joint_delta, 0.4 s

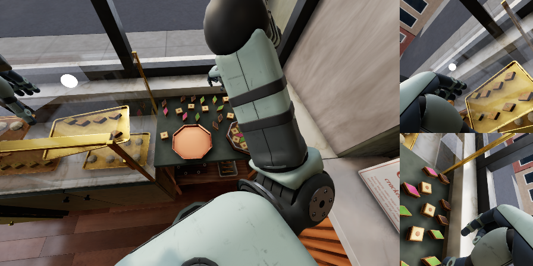R joints 134 -7 -56 106 -65 2 -36, 512 -347 193, 9 -17 -98, 88 48 0, 24, tips 13 14 105, 13 63 106, 5 37 62, -9 34 55. L joints 163 30 54 105 66 -26 -19, 471 166 392, 0 0 -100, -100 0 0, 81, tips 13 10 103, 18 -89 104, 3 -89 105, -11 -90 102. Torso joints 837. Base. Head -30 58. Camera 114 -34 615, 46 -26 -85, -50 -87 0

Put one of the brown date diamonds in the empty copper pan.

R394504586331556542522494t500503499i500497499m500500500r500499500 B500500500
